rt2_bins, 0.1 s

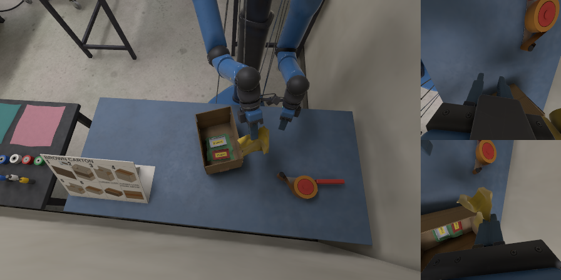R 546 200 337, 44 35 -83, 65 52 56, 3. L 381 307 185, 27 8 -96, 96 1 27, 31. Base. Camera 852 198 1067, -29 -18 -94, -38 92 -6

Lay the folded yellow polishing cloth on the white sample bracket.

0 128 128 128 128 128 128 255 128 128 128 128 128 128 170 135 113 123
